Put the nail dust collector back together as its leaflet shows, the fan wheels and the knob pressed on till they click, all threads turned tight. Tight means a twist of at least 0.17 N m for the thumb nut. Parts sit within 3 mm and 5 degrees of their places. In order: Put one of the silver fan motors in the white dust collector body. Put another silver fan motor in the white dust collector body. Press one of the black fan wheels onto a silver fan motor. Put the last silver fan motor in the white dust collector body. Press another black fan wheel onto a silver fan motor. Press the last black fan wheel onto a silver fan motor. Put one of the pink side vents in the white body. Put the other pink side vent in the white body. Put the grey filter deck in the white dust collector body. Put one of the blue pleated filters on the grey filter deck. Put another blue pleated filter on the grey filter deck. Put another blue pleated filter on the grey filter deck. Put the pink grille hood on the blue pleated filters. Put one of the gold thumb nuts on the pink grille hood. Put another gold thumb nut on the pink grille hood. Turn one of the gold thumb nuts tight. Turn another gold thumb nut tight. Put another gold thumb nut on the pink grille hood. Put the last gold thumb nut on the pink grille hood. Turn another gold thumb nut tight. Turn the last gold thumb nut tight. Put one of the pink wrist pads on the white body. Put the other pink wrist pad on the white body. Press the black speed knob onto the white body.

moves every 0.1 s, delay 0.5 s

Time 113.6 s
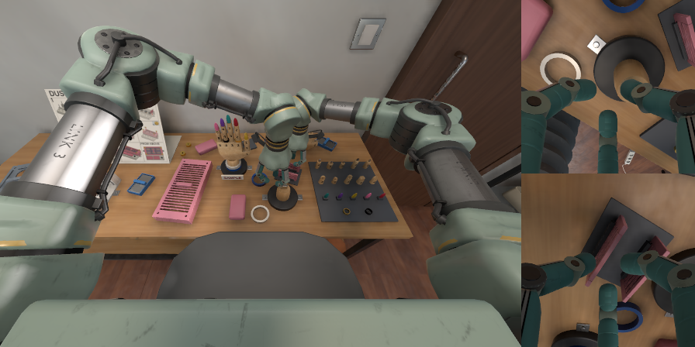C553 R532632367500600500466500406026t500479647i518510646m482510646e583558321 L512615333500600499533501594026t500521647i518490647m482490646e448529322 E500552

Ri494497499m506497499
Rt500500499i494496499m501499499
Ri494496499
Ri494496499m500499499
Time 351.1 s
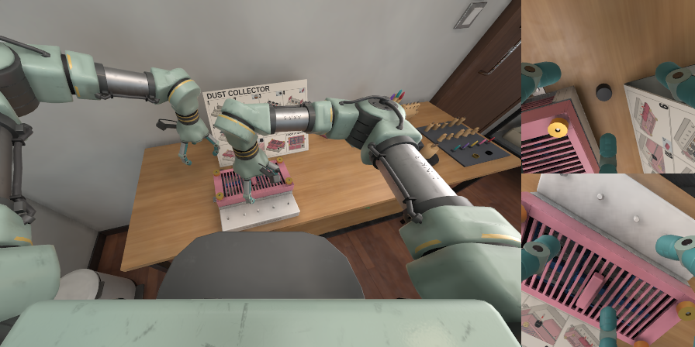C553 R499612325514599503404515475091t500446647i547527647m454527647e560556325 L445612361490599509440486579091t500554646i546473647m453473647e404527309 E500552

hold
hold
hold
hold
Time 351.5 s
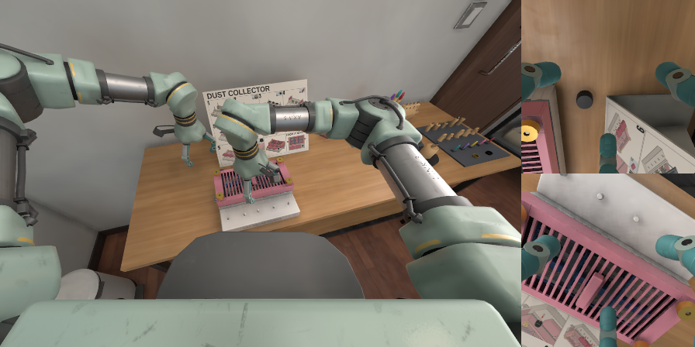C553 R499612325514599504404515475091t500446647i547527647m454527647e560556325 L442615362489599510425485565091t500554646i546473647m453473647e403529309 E500552

L501498499
R501499499
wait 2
B500499500
B502494500
R502499499 L502498499 B504487500
B506478500
B507471500
B510464500
R502499499 B512458500
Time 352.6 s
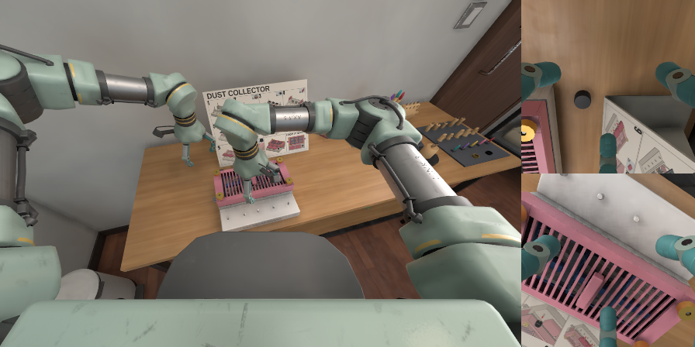C553 R499612325514599504404515475091t500446647i547527647m454527647e561556325 L442615363489599510425485564091t500554646i546473647m453473647e404529309 E500552

B513452500
B514446501
B516441501
B517436500
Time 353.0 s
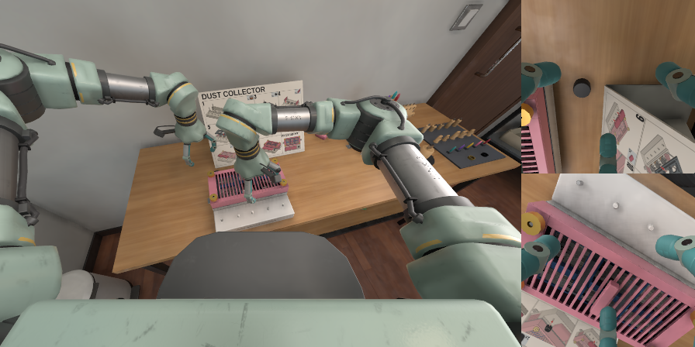C553 R500612325514599503404515475091t500446647i547527647m454527647e564556326 L443615363489599510425485564091t500554646i546473647m453473647e407529310 E500552

B518432500
B519429500
B520427500
B520425500
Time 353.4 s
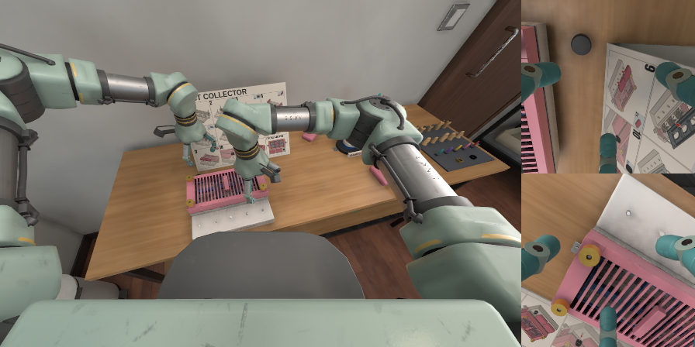C553 R499612325514599503404515475091t500446647i547527647m454527647e565556326 L443615363489599510425485564091t500554646i546473647m453473647e407529310 E500552

B521424500
B521423501
B521424500
B520425500
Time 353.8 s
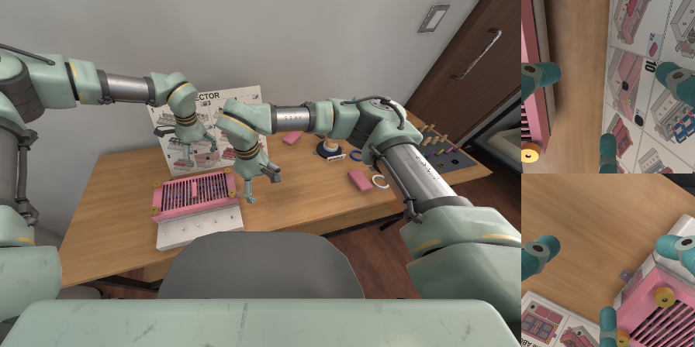C553 R499612325514599504404515475091t500446647i547527647m454527647e564556326 L442614363489599510425485564091t500554646i546473647m453473647e407529311 E500552

B520428500
B519430501
B518434501
B516438500
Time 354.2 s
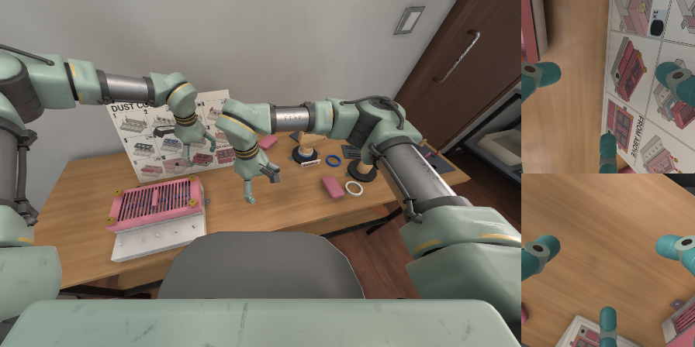C553 R499612325514599503404515475091t500446647i547527647m454527647e564556326 L442614363489599510425485564091t500554646i546473647m453473647e407529310 E500552

B515443500
B514448500
B513454500
B511461500
